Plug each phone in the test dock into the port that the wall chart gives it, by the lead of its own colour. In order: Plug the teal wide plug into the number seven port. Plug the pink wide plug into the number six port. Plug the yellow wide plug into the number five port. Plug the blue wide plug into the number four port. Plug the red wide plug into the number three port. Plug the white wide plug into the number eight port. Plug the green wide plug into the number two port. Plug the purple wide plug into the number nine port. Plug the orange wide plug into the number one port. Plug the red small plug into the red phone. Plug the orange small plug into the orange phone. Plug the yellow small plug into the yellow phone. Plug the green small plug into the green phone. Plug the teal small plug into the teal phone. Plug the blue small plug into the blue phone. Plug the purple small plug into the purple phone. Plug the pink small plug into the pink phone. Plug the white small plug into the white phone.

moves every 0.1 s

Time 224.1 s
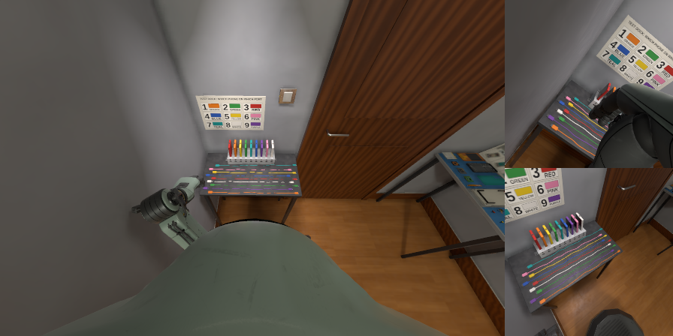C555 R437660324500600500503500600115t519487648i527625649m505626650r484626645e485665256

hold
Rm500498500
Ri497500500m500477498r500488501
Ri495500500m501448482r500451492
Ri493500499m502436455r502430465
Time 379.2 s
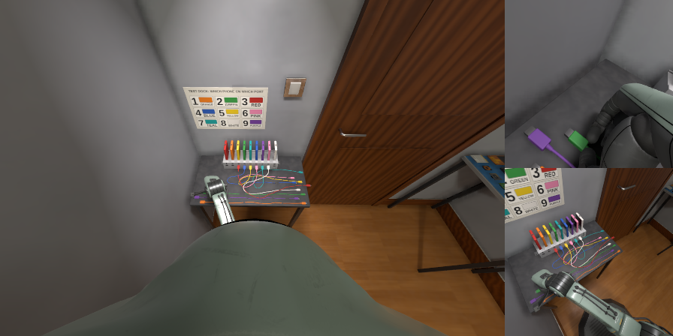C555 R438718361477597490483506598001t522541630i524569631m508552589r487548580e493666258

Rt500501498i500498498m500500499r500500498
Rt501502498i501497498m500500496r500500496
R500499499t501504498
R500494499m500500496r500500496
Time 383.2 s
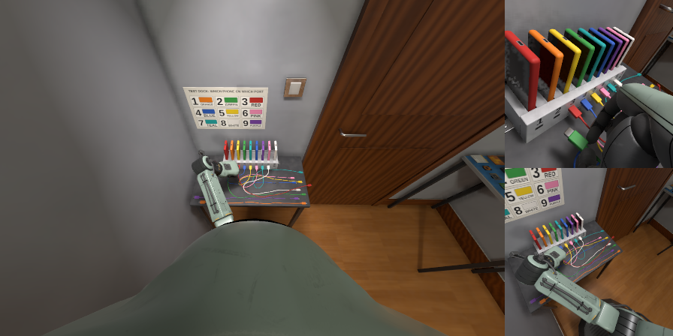C555 R467701382486597520594506534001t522541629i524569631m508554576r487551568e483660278

R513527511500512500500
R510521511500508500500
R506512512500505500500
R502506513
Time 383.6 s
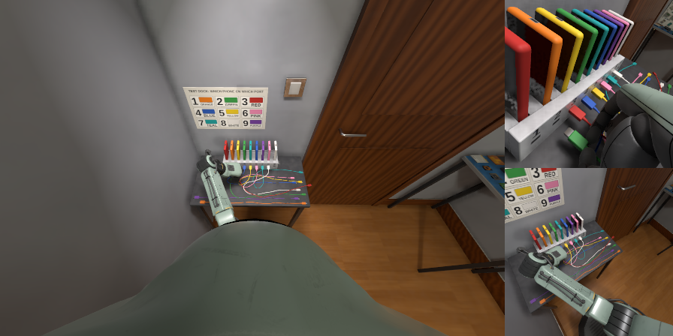C555 R471710387489597521597506523001t522541629i524569631m508554576r487551568e482658283

R500502513t501509496i502492496
R500501509t501508496
Rt501509496
Rt501508496
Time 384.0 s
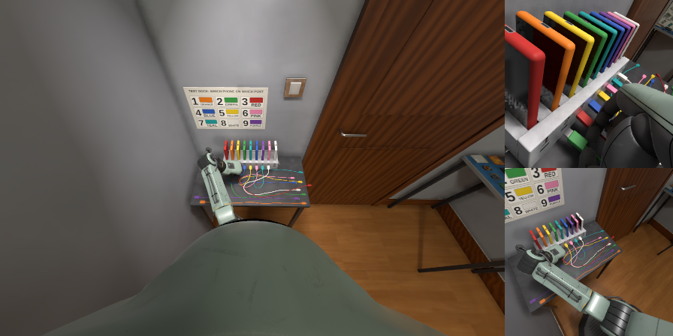C555 R471710390489597521597506523001t522541629i525569631m508554576r487551568e481656287

Rt500505498i500495498
R500500500i500496498m500500501
R500499501499502500500m500500502r500500501
R500499502498505500500
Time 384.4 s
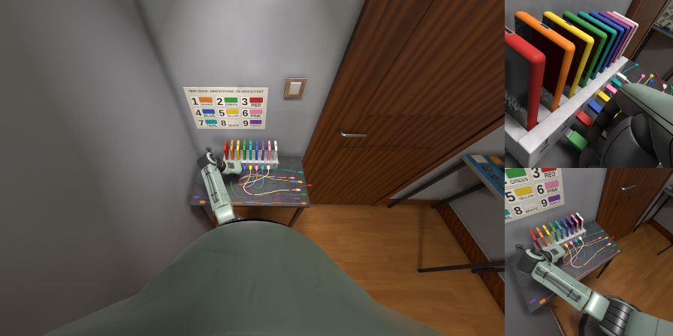C555 R471710390489597521598506521001t522541630i524569631m508554577r487551568e481656288

R500499503r500499502
R500499504
R501500504
R500500504
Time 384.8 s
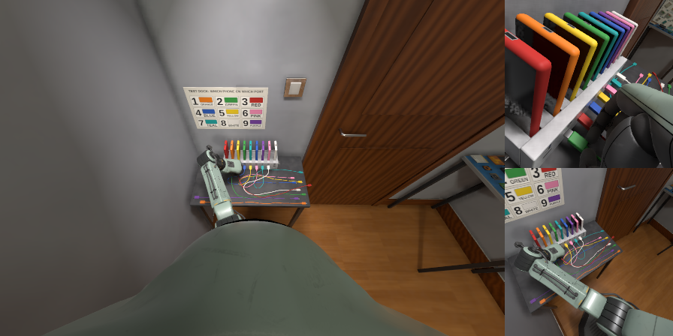C555 R471709392490597520598506519001t521541630i524568631m508554578r487550570e480654290

R500500504i501496498m500499501
R500500503500500500500t502506497i501495498m500499500r500501499
Rt502507497i501494498m500500499
Rt502508496i501494497m500501498r500501498
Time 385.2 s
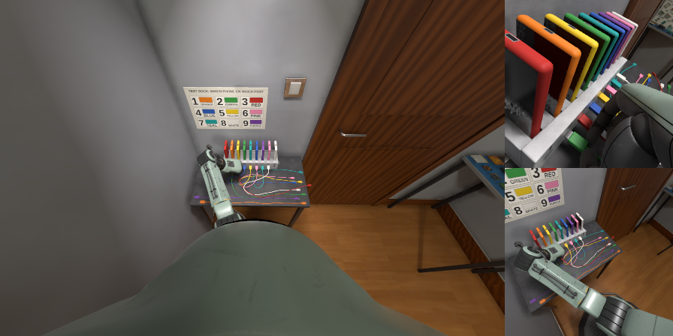C555 R472709392490598520598506519001t521541630i524568631m508553577r487551569e480654291

Rt503510495i502492496r500500499
R499501504t503516491i503486492m500500501
R499500507t504520489i504483490m500500501
R498500509m500500499
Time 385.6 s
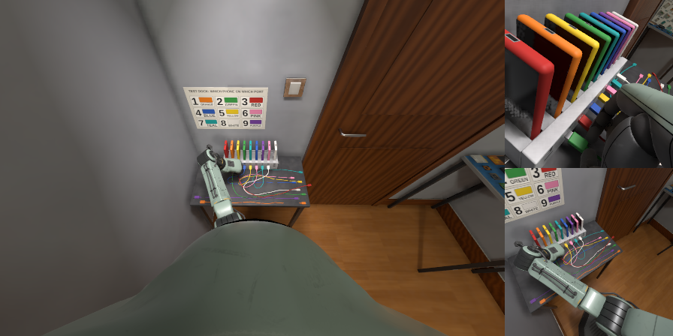C555 R472710393490598520598506519001t520541630i524568631m508554577r487551568e480653292

R498500511i504482489
R498499512i504482489r500500499
R497499512t506520488
hold
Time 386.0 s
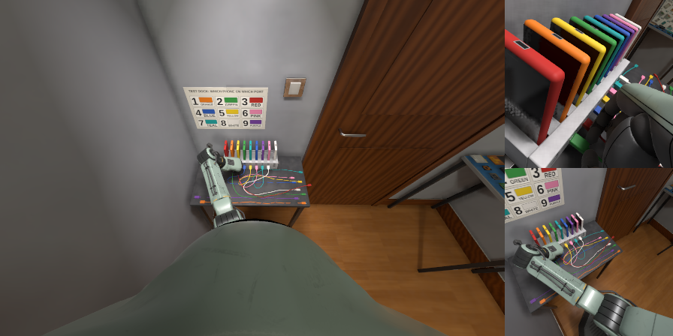C555 R471709395490598519598506518001t518541630i524568631m508554576r487551567e479652294

hold
hold
R499500504t503512494i502489494
R500500500t500501500i500499500
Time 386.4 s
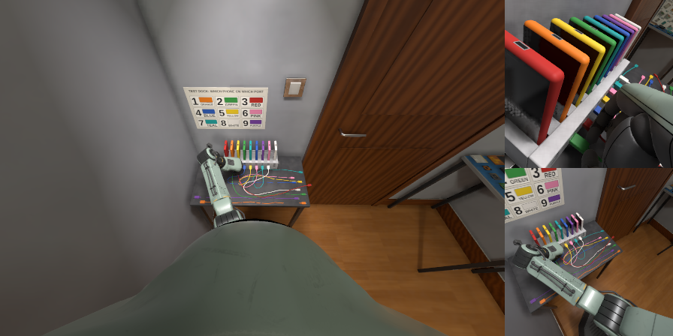C555 R471709395490597520598506519001t519541630i524569631m508554576r487551567e479652294

R501499496t500499500i500501500
R500497492
R500489491t500498500i500502500
R498480492500499500500t500498500i499503500m500500501r500499501
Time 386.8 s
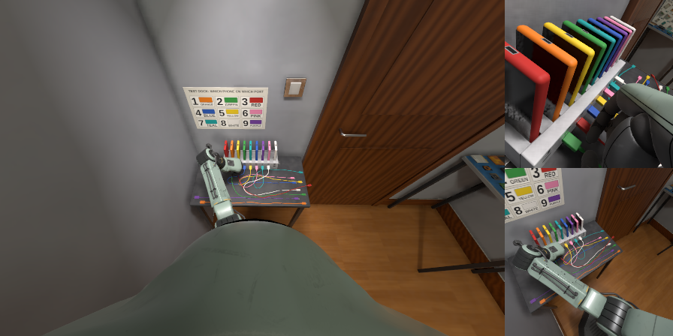C555 R471705391490597520598506519003t519539630i524570631m508554576r487551567e480654291

R492477488499496499500t502498499i500504499m500499506r500498506
R485480483499492499500t503501499i500501500m500499507r500497508
R482486481499487499500t503499499i500503500m500500507r500498508
R482492481499484499500t502497500i499505500m499500507r500500506
